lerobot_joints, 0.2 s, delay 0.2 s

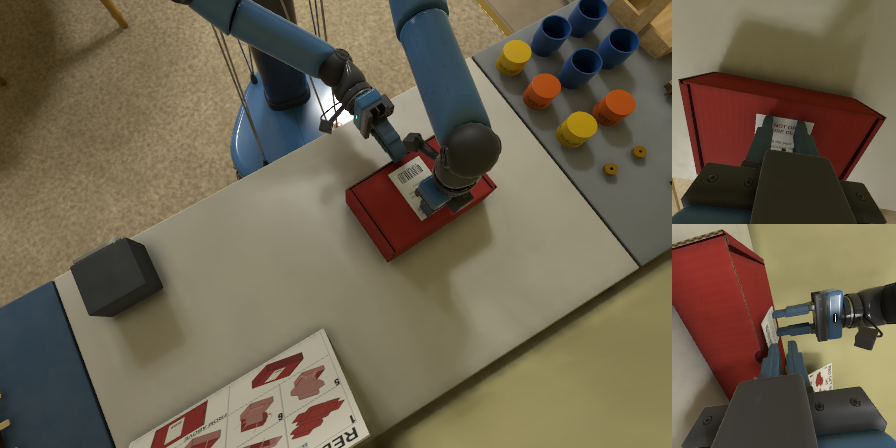R joints -53 8 61 70 41 -151, 519 137 107, 96 26 -6, 6 1 100, 12. L joints -5 36 55 0 -91 19, 637 170 93, 1 0 -100, 25 -97 0, 30. Torso joints 756. Base. Camera 805 -67 804, -26 6 -96, 32 95 -3
{"right_j1.pos": -52.7, "right_j2.pos": 8.1, "right_j3.pos": 61.1, "right_j4.pos": 69.8, "right_j5.pos": 40.7, "right_j6.pos": -151.1, "right_grip.pos": 13, "left_j1.pos": -4.7, "left_j2.pos": 35.6, "left_j3.pos": 55.2, "left_j4.pos": 0.0, "left_j5.pos": -90.5, "left_j6.pos": 19.2, "left_grip.pos": 32, "t1.pos": 756.3, "forward.pos": 0.0, "left.pos": 0.0, "turn_left.pos": 0.0}

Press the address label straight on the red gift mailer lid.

{"right_j1.pos": -46.8, "right_j2.pos": -1.5, "right_j3.pos": 76.9, "right_j4.pos": 73.1, "right_j5.pos": 33.5, "right_j6.pos": -157.7, "right_grip.pos": 13, "left_j1.pos": -5.6, "left_j2.pos": 29.3, "left_j3.pos": 67.5, "left_j4.pos": 0.2, "left_j5.pos": -96.7, "left_j6.pos": 20.1, "left_grip.pos": 32, "t1.pos": 756.1, "forward.pos": 0.3, "left.pos": 0.0, "turn_left.pos": 0.0}
